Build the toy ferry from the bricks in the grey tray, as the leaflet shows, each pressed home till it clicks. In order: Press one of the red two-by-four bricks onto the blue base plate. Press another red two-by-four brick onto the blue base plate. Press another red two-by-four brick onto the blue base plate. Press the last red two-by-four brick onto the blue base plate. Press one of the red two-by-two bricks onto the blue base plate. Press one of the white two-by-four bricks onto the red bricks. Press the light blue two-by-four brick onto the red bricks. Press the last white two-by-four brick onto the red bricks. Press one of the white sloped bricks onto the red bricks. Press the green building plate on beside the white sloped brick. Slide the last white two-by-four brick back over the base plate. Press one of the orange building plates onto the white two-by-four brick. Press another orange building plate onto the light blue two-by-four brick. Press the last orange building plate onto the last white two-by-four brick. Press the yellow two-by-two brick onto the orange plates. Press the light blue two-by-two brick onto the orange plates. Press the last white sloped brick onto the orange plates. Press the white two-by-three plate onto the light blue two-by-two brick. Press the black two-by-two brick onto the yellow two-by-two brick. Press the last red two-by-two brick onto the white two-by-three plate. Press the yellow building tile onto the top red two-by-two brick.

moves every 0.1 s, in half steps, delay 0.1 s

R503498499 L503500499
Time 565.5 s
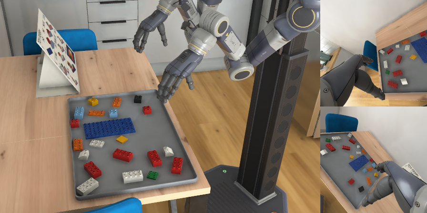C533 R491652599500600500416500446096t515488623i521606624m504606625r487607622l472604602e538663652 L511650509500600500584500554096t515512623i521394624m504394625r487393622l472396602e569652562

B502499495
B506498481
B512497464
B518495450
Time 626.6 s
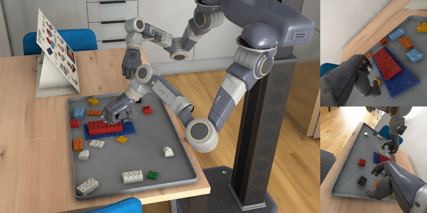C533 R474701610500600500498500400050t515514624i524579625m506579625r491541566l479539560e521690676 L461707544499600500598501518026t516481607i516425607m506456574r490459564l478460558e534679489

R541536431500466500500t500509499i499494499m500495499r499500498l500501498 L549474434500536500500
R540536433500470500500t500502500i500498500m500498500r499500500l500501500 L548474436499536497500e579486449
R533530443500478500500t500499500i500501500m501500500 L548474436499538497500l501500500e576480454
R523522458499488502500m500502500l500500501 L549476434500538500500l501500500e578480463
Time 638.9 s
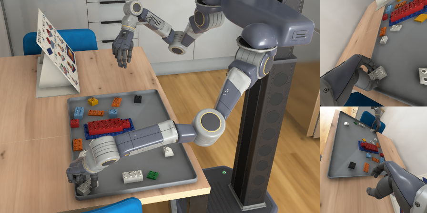C533 R461688634500600500465500406039t515520625i523574625m506573625r490540566l479539560e522684684 L442717474500600500577500436026t515473624i524432625m506432625r490459564l479461558e533661478

Lt504466486i498518495m500518493r500500497l501499498
Ll500500498
L502496501t503467487i498517495m500517494r500500497l500500498
L503482502t503469488i498516495m499516494l500500498
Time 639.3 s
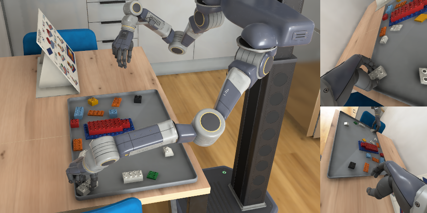C533 R461688634500600500465500406039t515520625i523574625m506573625r490540566l479539560e522684684 L442717474500600500577500436025t515473624i524432625m506432625r490460561l479460555e533661478

L502468508500498500500t503471489i498515496m499515494r500499497l500499498
L501462534500492500500t503473490i498513496m499514494l500499498
L501466563500488500500t502474491m499513495r500499498l500499498e523504487
L500478579500478500500t502475491i498512496r500499498e525510488
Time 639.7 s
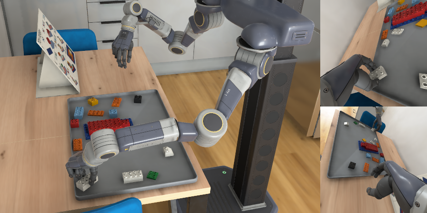C533 R461688634500600500465500406039t515520625i523574625m506573625r490540566l479539560e522684684 L442711477500600500579500438026t515473624i524432625m506432625r490459558l478459553e535661476

L499488585500470500500t502476492l500499499e521514494
L499494588502468501500m500512495r500499499e513512499
L499494588502466501500t502475491i499513496m500513495r499498499
L499494588500466500500t502473491m500514495
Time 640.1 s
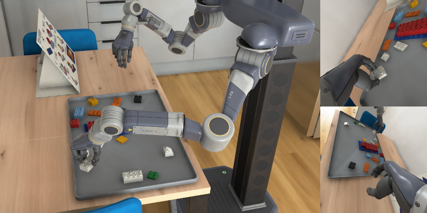C533 R461688634500600500465500406039t515520625i523574625m506573625r490540566l479539560e522684684 L441708496500600500589500455026t515473624i523432625m506432625r490458556l478458551e540663474

L499494588500466500500t502473490i499514496
L499494588502466501500t503472490i498514496m499514494
L497494587502466501500e462498525
R503498499 L499496585501466498500e453494531
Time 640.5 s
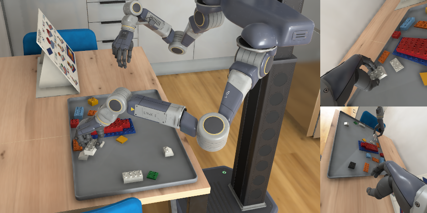C533 R461688634500600500465500406039t515520625i523574625m506573625r490540566l479539560e522684684 L440707515500600500598500480026t515473624i524432625m506432625r489457556l478458551e537664477

L499494585500466500500
L499494588500466500500
L499494588500466500500
L499494585500470500500e445494562
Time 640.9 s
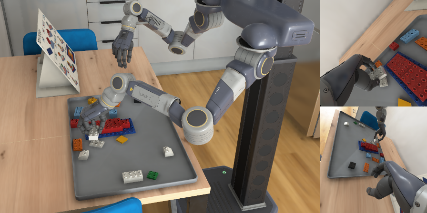C533 R461688634500600500465500406039t515520625i523574625m506573625r490540566l479539560e522684684 L439706535500600500600500505026t515473624i523432625m506433625r489457556l478458551e526664485

L499498581502478501500e451490559
L500510555502488501500
L501520527
L503520509500498500500
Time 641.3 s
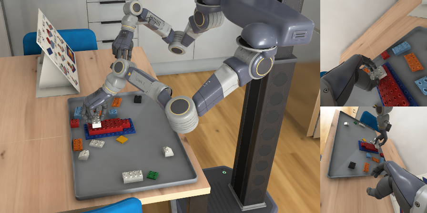C533 R461688634500600500465500406039t515520625i523574625m506573625r490540566l479539560e522684684 L438706552500600500597500522026t515473624i523432625m506433625r489457556l478458551e516663497

L503514499
Lt502471490
hold
hold
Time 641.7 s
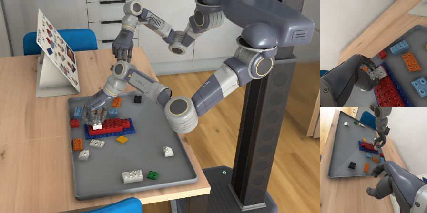C533 R461688634500600500465500406039t515520625i523574625m506573625r490540566l479539560e522684684 L439709553500600500597501523026t515473624i523432625m506433625r489457556l478458551e516665499

hold
hold
L501502496500502500500
L501500496
L501500496500502500500
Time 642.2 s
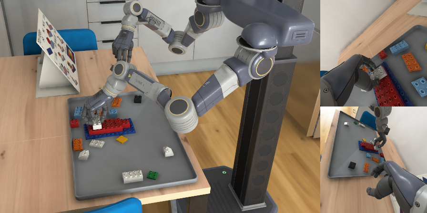C533 R461688634500600500465500406039t515520625i523574625m506573625r490540566l479539560e522684684 L438709553500600500597500523026t515473624i523432625m506433625r489457556l478458551e516665498

hold
L502500497
L502504497
L504510498
L504520498
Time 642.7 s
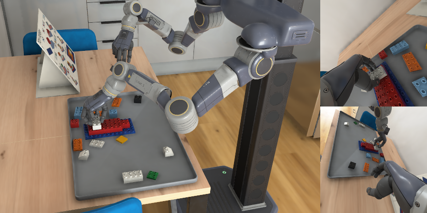C533 R461688634500600500465500406039t515520625i523574625m506573625r490540566l479539560e522684684 L438709553500600500598500522026t515473624i523432625m506433625r489457556l478458551e516665498

L504528498
L504534498t502470489i499515496
L501534498t503469488m500515495
L504528498t504468487i498515496m500515495
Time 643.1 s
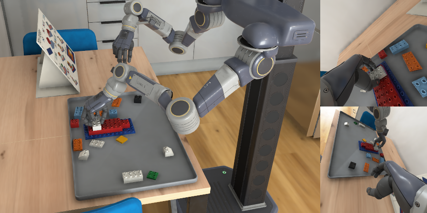C533 R462688634500600500465500406039t515520625i523574625m506573625r490540566l479539560e522684684 L438711553498600500598502522025t515473624i524432625m506433624r489457556l478458551e517666498

Lt504466487
Lt504466486i498515495
Lt504465486i498516495m499516494
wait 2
R488504485t500492500i500509500m500509500 L504512498t502481495i499508498m500508498
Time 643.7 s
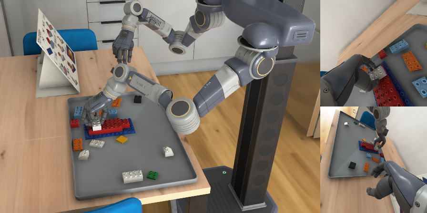C533 R462688634500600500465500406039t515520625i523574625m506573625r490540566l479539560e522684683 L438711553498600500598502522025t515473624i523433625m505434624r489457556l478458551e517666498

R477512470500498500500t500484500i500517500m500517500 L504502498t501500500i501500500m501500500
R462520453500492500500 L504500498t500502500i500499500m500499500
R452524439502488501500i500509500 L506498499t500502500i500497500m500497500
R447528429502484501500 L506484499t500503500i500496500m500496500
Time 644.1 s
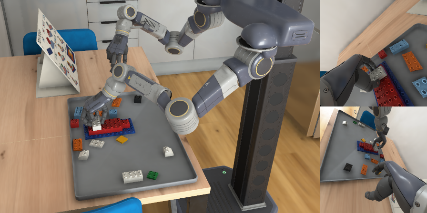C533 R455692626500600500469500405069t515506625i523589625m507589625r490540566l479539560e517684681 L438711552500600500598500522030t515476624i524431625m506432624r489457556l478458551e516666498

R442530425500482500500 L508468496t500503500i500496500e496482492
R440532424499480502500t500499500 L525460476500504500500t500504500r500501501l500501501e511482469
R440532424499480502500 L544462455500510500500i500499500m500498501l500500503e534494446
R440532424499480502500 L559470441501520498500r500502506l501502505e556504429
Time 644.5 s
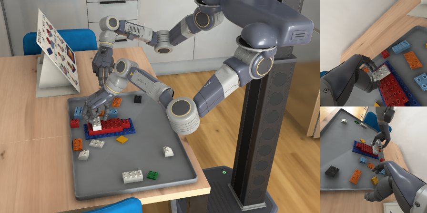C533 R441699610501600500483500402072t515503625i524591625m507590625r490540566l479539560e503679674 L442704549500600499598500520037t515479624i524427625m506428624r490457556l478459552e517663495

R440530424501480503500 L565476435501530498500i500499500m500498501r500501504l501501503e571504425
R440530424501480503500 L568480434500534500500r500502507l501502505e582504427
R440532424499482502500 L568482434500536500500e588502436
R442530428499484502500 L565482435501536498500r500501505l501501503e590498444
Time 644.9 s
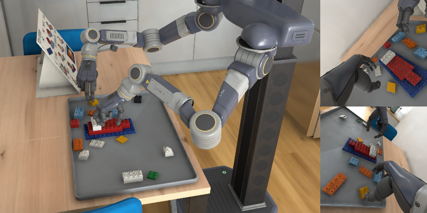C533 R427706593501600501498501400072t515503625i524591625m507590625r490540566l479539560e489672660 L456699535500600500600500497039t515480624i524426625m506427625r490460562l478461557e533664479

R448526437499486502500 L565482435501534498500r500500502e590496452
R462520453 L565482435500534500500l500500501e593494458
R477512470499498502500 L566480436500534500500l500500501
R489504488 L565480438498534499500
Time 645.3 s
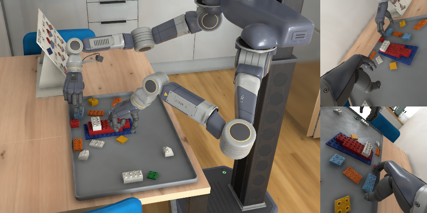C533 R417712580501600501506501400072t515503625i524591625m507590625r490540566l479539560e480663642 L470695520499600500596501471039t515481624i524426625m506426625r490460566l479461559e554664468

L564480437498534499500
R501500503499500502500 L564482437499536497500
L564482437501534498500
L561482437500530500500
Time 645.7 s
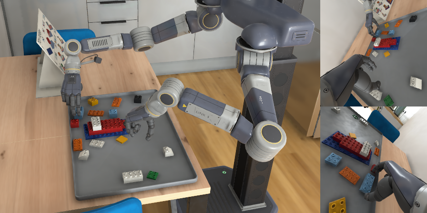C533 R416712579500600500507500400072t515503625i524591625m507590625r490540566l479539560e479662639 L485691506500600500585500447039t515481624i524426625m506426625r490460566l478461560e573663465

L558484442498524499500e550492500
L546486456498514499500e536490500
L530490472e523494501
L515496488
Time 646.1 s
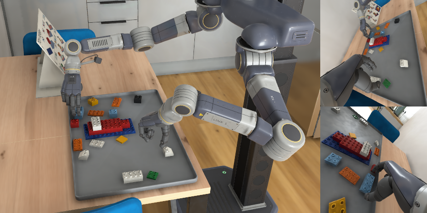C533 R416712579500600500507500400072t515503625i524591625m507590625r490540566l479539560e479662639 L496688495499600500576500435039t515481624i524426625m506426625r490460566l478461560e585662465

hold
L500500500
hold
hold
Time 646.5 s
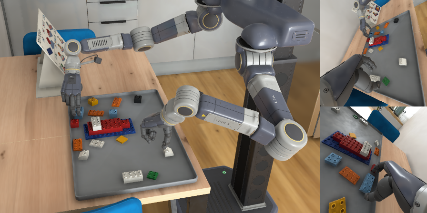C533 R416712579500600500506500400072t515503625i524591625m507590625r490540566l479539560e479662639 L497688494500600500576500435039t515481624i524426625m506426625r490460566l478461560e587662465

hold
R503498502
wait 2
R505500503
R506506506
R504516505
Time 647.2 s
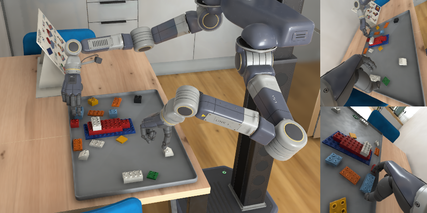C533 R416712580500600500506500400072t515503625i524591625m507590625r490540566l479539560e479662639 L497688494500600500576500435039t515481624i524426625m506426625r490460566l478461560e587662465

R503520502
R502514501
R502506501
R502502501
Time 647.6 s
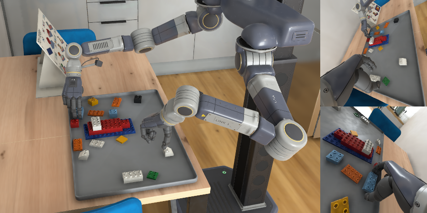C533 R416716580500600500506500400072t515503625i524591625m507590625r490540566l479539560e480664639 L497688494500600500576500435039t515481624i524426625m506426625r490460566l478461560e587662465

hold
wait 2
Rt500508500i500491500m500492500
Rt500503500i500497500m500498500
Rt501515499i500492500m500493499r500500498l500500498
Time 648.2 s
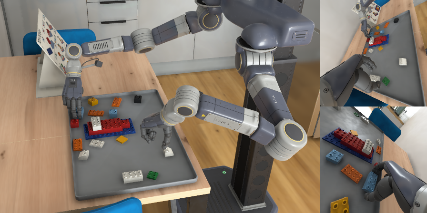C533 R416716580500600500506500400070t515504625i524589625m507589625r490540566l479539560e480664639 L497688494500600500576500435039t515481624i524426625m506426625r490460566l478461560e587662465

Rt500504500i500495500m500495500r499500500l500499500
Rt500499500i500499500m500495500
Rt500511500i500493500m500494500r500500499l501500500
Rt502528496i499488499m499490498r500500497l500501498
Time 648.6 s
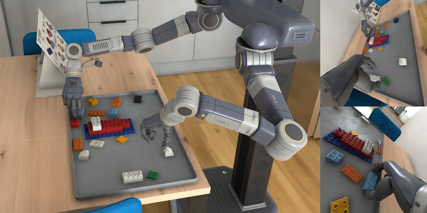C533 R416716580500600500506500400061t515508624i524584625m507584625r490540566l479539559e480664639 L497688494500600500576500435039t515481624i524426625m506426625r490460566l478461560e587662465

Rt503541491i499482498m499485497l501500497
Rt503538491m499484496r500500497l501500497
Rt503538491i499479497m500482496r500500497l501501498
Rt502535492i498480497l501500498
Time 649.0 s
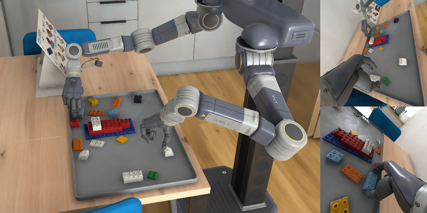C533 R416716580500600500506500400057t515511625i524584625m506584625r490540563l479539556e480664639 L497688494500600500576500435039t515481624i524426625m506426625r490460566l478461560e587662465

Rt502532493i499482498m500484497r500500497l500500498
Rt502528495i499485499m499487498l500500498
R503490502t501523497i499488499m499489498r500501497l500500498
R503474502t501520497i499489499m500490498l500501498
R511454495t501519497m500491498r500501498
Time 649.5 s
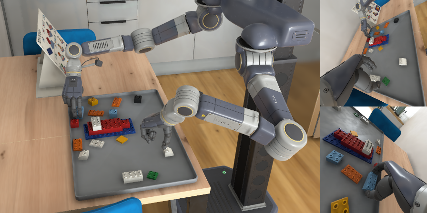C533 R417715580500600500507500400058t515511625i524584625m506584625r490540559l479540553e480664639 L497688494500600500576500435039t515481624i524426625m506426625r490460566l478461560e587662465

R523436484500496500500i499489499r500501498
R540438469500492500500t501522497i499488499m500490498l500501499e499492512 L503498502
R560454453500490500500t502526496i499487499m500488498r500501499e502502508
R574470443500486500500t502528496i499486499r499501499l500501499
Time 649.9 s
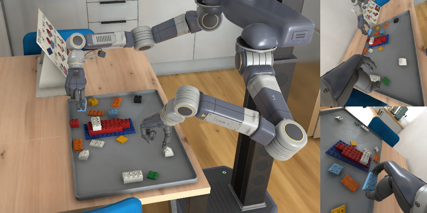C533 R423703575500600500510500401058t515510624i524583625m507583625r490541557l478541552e480662642 L497688494500600500576500435039t515481624i524426625m506426625r490460566l478461560e587662465

R577476438500486500500m499487498r499502499
R577482438498486499500
R577488438498486499500t502527496
R563508453500488500500
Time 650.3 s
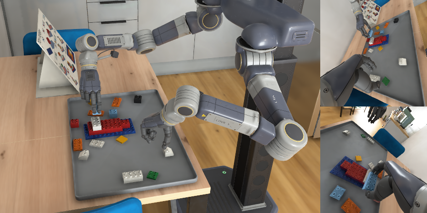C533 R440698561500600500521500402058t515511624i524583625m506584625r490543556l478542551e481666641 L497688494500600500576500435039t515481624i524426625m506426625r490460566l478461560e587662465

R537538474e507516490
R514550490
R506542499498500499500
R502528501t502526496m500488498
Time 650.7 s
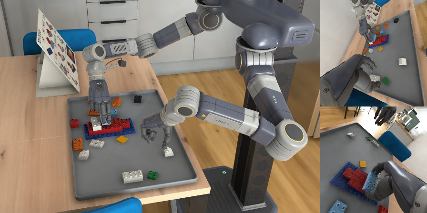C533 R447706555500600500525500403058t515510624i524583625m506584625r490543556l478542551e483670639 L497688494500600500576500435039t515481624i524426625m506426625r490460566l478461560e587662465

R501516503
R501508503
hold
hold
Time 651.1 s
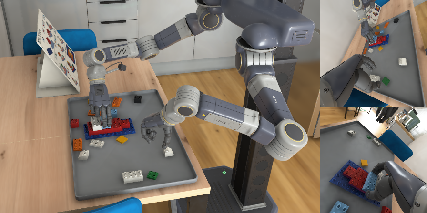C533 R447709555500600500525500403058t515510624i524583625m507584625r490543556l478542551e484672638 L497688494500600500576500435039t515481624i524426625m506426625r490460566l478461560e587662465

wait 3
R499500502
R496500499
hold
R499500502
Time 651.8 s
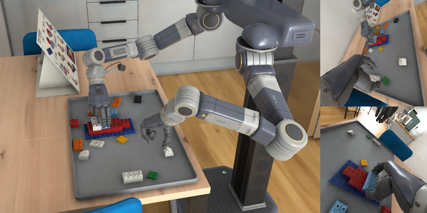C533 R446709555500600500525500403058t515510624i524583625m507584625r490543556l478542551e484671638 L497688494500600500576500435039t515481624i524426625m506426625r490460566l478461560e587662465

hold
R501504503
R501512503
R502520504
R502528504
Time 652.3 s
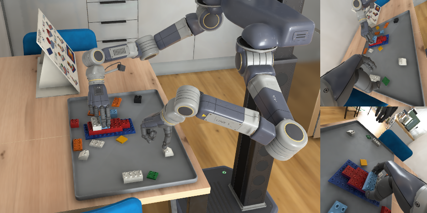C533 R446709555500600499525499403058t515510624i524583625m507583625r490543556l478542551e484671638 L497688494500600500576500435039t515481624i524426625m506426625r490460566l478461560e587662465

R501536503
R501534503
hold
hold
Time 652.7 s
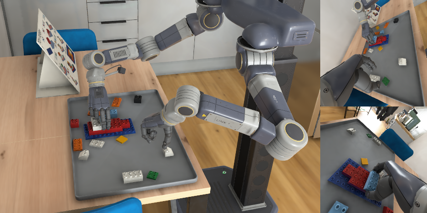C533 R446712554500600499525499403058t515510624i524583625m507583625r490543556l478542551e485672637 L497688494500600500576500435039t515481624i524426625m506426625r490460566l478461560e587662465

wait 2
R502508504t501513499i499494499m500494499
R502500504t499500500i500499500m500499500
R502500504t500498500i500501500m500501500
R502496504t500497500i500503500m500503500
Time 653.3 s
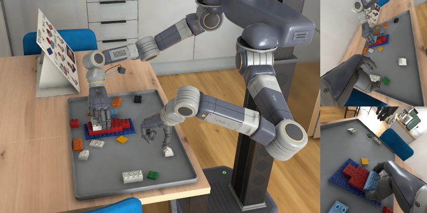C533 R446712554500600500525500403059t515509624i524584625m507584625r490543556l478542551e484672637 L497688494500600500576500435039t515481624i524426625m506426625r490460566l478461560e587662465

R502482504t500497500i500504500m500504500
R502466504t500494500i500506500m500506500r500499502l500499501
R501464503t500496500i500504500m500504500r501497503l501497503
R502470501t500498500r500498506l501498505
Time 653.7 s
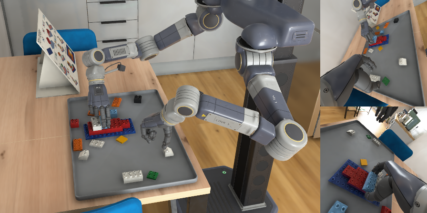C533 R446708555500600500525500403068t515505624i524588625m507588625r490543556l478541551e484671638 L497688494500600500576500435039t515481624i524426625m506426625r490460566l478461560e587662465

R502482501r500499504
Rr500500503
Rr500500502l500501503
Rr500500502
Rt500505500i500495500m500496500r500500504l500500503
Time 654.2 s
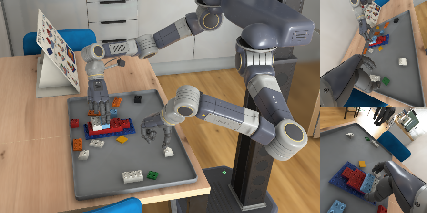C533 R446704555500600500525500403072t515503624i524590625m507590625r490540562l479539556e483670638 L497688494500600500576500435039t515481624i524426625m506426625r490460566l478461560e587662465

Rt500513500i500488500m500488500
Ri500488500m500488500
Rt500512500i500488500m500488500
Rt500510500i500495500
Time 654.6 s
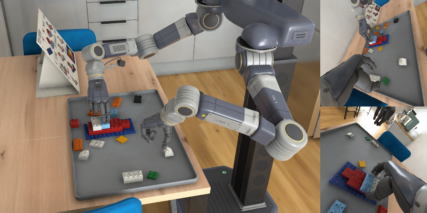C533 R446704555500600500525500403053t515513624i524580625m507581625r490540566l478539559e483670638 L497688494500600500576500435039t515481624i524426625m506426625r490460566l478461560e587662465

R503500502500498500500t500504500i500495500m500495500
Rt500502500i500496500m500496500
Rt500499500i500499500m499500500
Rt501508498i499496499m499497499r500500499l501500499
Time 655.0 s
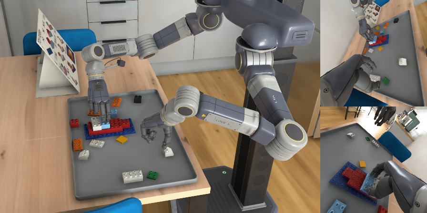C533 R446705555500600500526500403038t515520624i524573625m507573625r490540566l478539559e483670637 L497688494500600500576500435039t515481624i524426625m506426625r490460566l478461560e587662465

R501508503t500503500i500499500m500499500r500499500l501500500
R501518503t500506499i500496499m500497499r500500499
R502528501t500498501i500500501m500500501r500500501e503506502
R502536504t500503500i500499500m500499500r500501500
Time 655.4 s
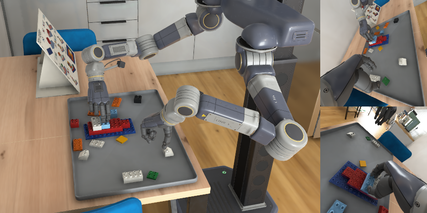C533 R446706555500600500526500403031t515524624i524570625m506571624r490540566l479539559e483670637 L497688494500600500576500435039t515481624i524426625m506426625r490460566l478461560e587662465

R501536506t501507499i500499500m500498500r500500498l500500498
R501534506t501509499i500497500m500496499r500500497
Rt501508499i500498500m500497499r500500497l500500497
Rt501507499m500499500r500500497
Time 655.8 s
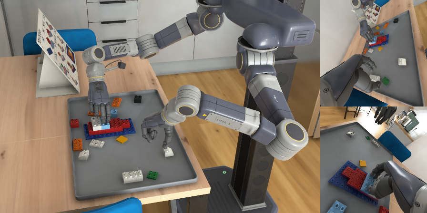C533 R446707555499600499526499403029t514525623i523569624m506568624r490540564l479539558e483670638 L498687494500600500576500435039t515481624i524426625m506426625r490460566l478461560e587662465

Rt501501500i500500501r500500497l501501498
Rt500491501i501506502m500506502r500500502l500499503
Rt499490502i501507503m500507503r500500502l500499504
Rt499493501i501508503m501508503
